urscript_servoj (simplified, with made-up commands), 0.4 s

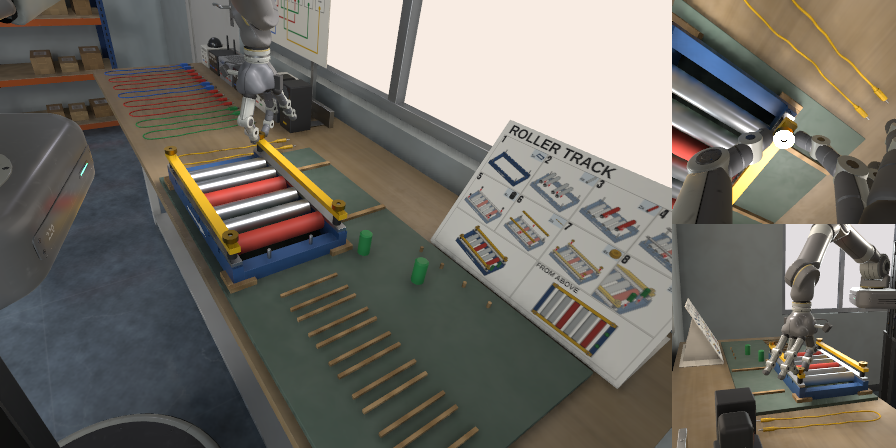R joints -47 62 23 66 -43 66 2, 414 601 938, 0 0 -100, 61 79 0, 26, tips 0 -26 175, 30 123 158, 0 23 177, -30 121 160. Torso joints 872. Base. Camera 341 -391 1363, 24 78 -58, 97 -24 8
servoj([-0.8239, 1.0900, 0.3991, 1.1504, -0.7443, 1.1463, 0.0376])
rq_move(212)
set_thumb([0.000, -0.026, 0.175])
set_index([0.030, 0.123, 0.158])
set_middle([0.000, 0.023, 0.177])
set_ring([-0.030, 0.121, 0.160])
set_torso([0.872])
set_base([0.000, 0.000, 0.0000])

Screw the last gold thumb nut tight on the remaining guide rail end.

servoj([-0.8238, 1.0884, 0.3990, 1.1552, -0.7435, 1.1405, 0.0413])
rq_move(206)
set_thumb([0.000, -0.026, 0.176])
set_index([0.030, 0.124, 0.157])
set_middle([0.000, 0.024, 0.178])
set_ring([-0.030, 0.125, 0.156])
set_base([0.000, 0.000, -0.0002])
